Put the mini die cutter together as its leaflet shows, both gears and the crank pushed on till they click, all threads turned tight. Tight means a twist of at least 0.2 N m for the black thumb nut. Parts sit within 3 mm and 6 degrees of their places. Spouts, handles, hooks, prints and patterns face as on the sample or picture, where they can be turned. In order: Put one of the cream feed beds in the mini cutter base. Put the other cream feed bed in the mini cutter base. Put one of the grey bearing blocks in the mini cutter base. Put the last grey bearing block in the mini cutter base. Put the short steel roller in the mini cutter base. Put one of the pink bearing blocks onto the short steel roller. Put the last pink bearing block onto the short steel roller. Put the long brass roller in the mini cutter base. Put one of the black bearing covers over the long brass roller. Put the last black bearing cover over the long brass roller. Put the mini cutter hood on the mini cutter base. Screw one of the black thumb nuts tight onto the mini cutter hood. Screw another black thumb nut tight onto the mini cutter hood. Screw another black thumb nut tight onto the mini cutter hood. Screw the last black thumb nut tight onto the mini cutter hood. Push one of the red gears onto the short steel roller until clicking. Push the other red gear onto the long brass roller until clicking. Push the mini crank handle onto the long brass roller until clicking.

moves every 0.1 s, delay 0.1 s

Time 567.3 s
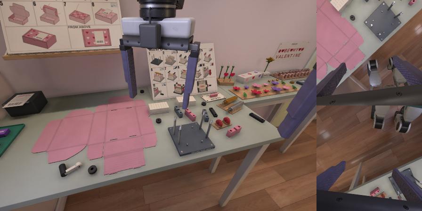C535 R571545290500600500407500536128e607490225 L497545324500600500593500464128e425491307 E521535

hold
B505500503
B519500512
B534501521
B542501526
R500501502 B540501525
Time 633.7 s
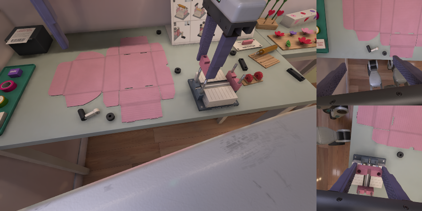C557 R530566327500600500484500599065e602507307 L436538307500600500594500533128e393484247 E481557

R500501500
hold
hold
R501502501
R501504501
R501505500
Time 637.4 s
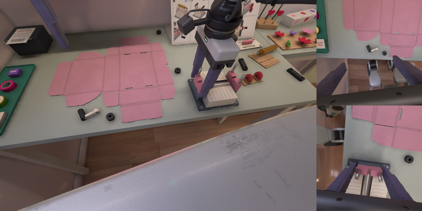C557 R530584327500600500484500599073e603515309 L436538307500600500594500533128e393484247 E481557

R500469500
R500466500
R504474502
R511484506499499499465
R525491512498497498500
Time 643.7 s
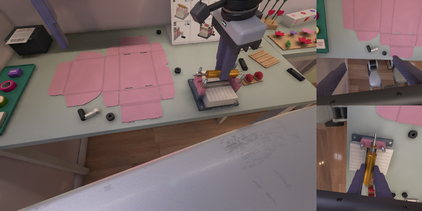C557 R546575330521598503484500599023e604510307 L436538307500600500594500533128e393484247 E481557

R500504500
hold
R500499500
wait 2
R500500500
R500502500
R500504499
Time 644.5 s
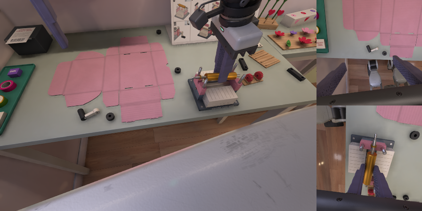C557 R546577330520598503484500599023e605512307 L436538307500600500594500533128e393484247 E480557

R500506499
R500507500
R500506500
R501504500
hold
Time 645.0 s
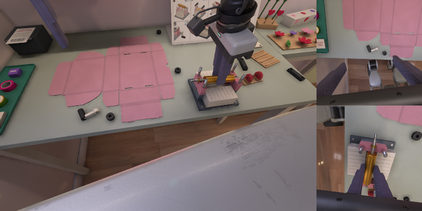C557 R546580330522598504484500599023e604513308 L436538307500600500594500533128e393484247 E480557

R501503500499500501500
hold
R501503500500500501510
R501503500500500501509
hold
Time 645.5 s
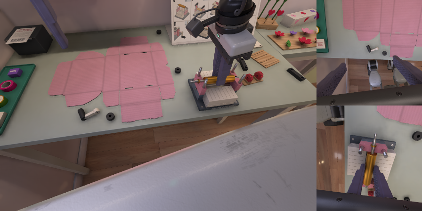C557 R546580330522597504484500599023e604513308 L436538307500600500594500533128e393484247 E481557

hold
hold
hold
hold
hold
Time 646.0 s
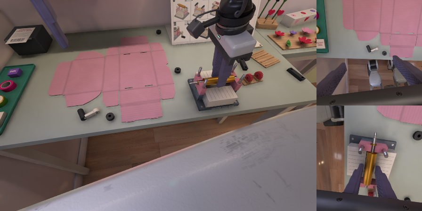C557 R546581330521598503484500599032e604513308 L436538307500600500594500533128e393484247 E480557

hold
R500500500500500501468
hold
R500500500500500500500
hold
hold
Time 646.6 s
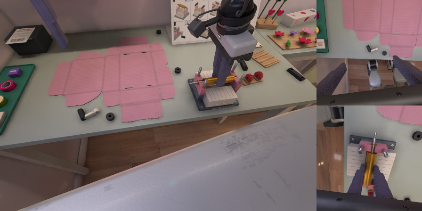C557 R546581330520598503484500599023e605513307 L436538307500600500594500533128e393484247 E480557

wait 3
R500489500
R500476500
R499466500501504500500
R499463500502510501500
R500470500503521503500e502488494
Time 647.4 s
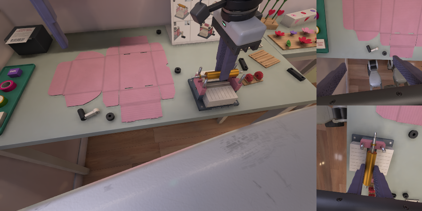C557 R546572330520598503487500599023e604511307 L436538307500600500594500533128e393484247 E481557

R500481500505531505500e505492492
R500489500506538506500e507497492
R500494500505542506500e508501493
R500497500505543506500e508502493
R500499500504543506500
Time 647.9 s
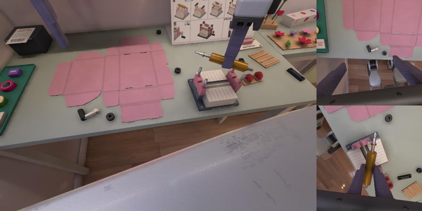C557 R546563330513599501545493589023e607508303 L436538307500600500594500533128e393484247 E481557

R499499500503543506500
R498499500502543505500
R498499500501543505500e507501493
R499498500500543506500
R499498499499543506500
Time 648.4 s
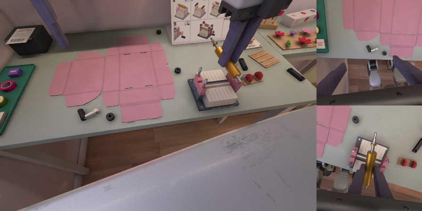C557 R545563330502600500596498526023e611510299 L436538307500600500594500533128e393484247 E480557

R499498499498543505500
R499498500497543505500e506502493
R499497500496543505500
R500498500495543505500
R500499500494543504500
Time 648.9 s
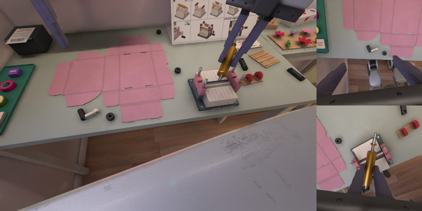C557 R545562329491600498584507447023e615512295 L436538307500600500594500533128e393484247 E481557

R501501500493542504500
R501505500493539504500
R501512500494531503500e508508492
R501519500495522502500e506508494
R500524500498512501500e505510496
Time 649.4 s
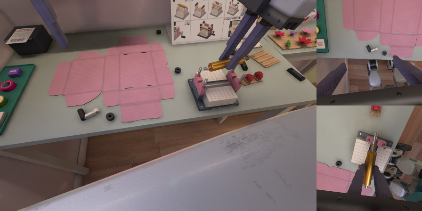C557 R545565329481598497526502404023e619517292 L436538307500600500594500533128e393484247 E480557

R500525500e504509497
R500519500500500500500
R500510500
R500504500
hold
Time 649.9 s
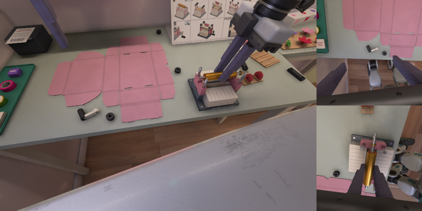C557 R545576330480598497516500401023e621520291 L436538307500600500594500533128e393484247 E481557

hold
hold
R501500499
R501502499500500501500
R501504500
R500506500
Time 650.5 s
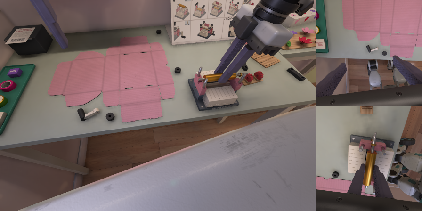C557 R546578329479598497516500401023e621521290 L436538307500600500594500533128e393484247 E481557

R500507500
R500506500
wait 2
R500499500
hold
R500500500500500500510
R500500500500500500509
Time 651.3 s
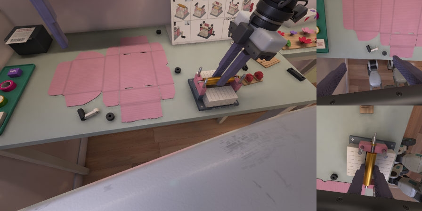C557 R546581330479598497516500401023e622523290 L436538307500600500594500533128e393484247 E480557

hold
hold
hold
hold
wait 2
R500489500
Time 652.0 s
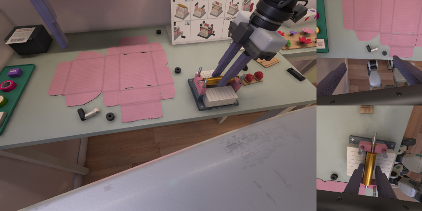C557 R546581330479598497516500401032e622523290 L436538307500600500594500533128e393484247 E480557

R502476500500500500540
R512467502500499500540
R526465506500499500540
R544475511500498499540
R557489514500496499535
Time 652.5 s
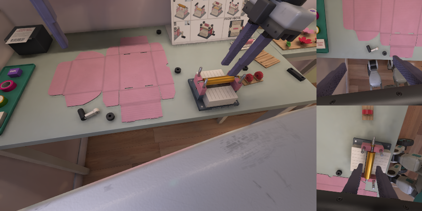C557 R552568331479598497517501401047e623522288 L436538307500600500594500533128e393484247 E481557

R563501515500496500500
R564509516500497499500
R563517516501497499500
R561524516501496499500
R560528516501496499500
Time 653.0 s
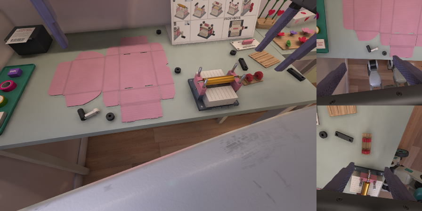C557 R584568339479598496523501403082e628533279 L436538307500600500594500533128e393484247 E480557

R560528516501496499500
R560527516500497498500
R560525516500497498500
R557523515500496498500
R552521513500497498500
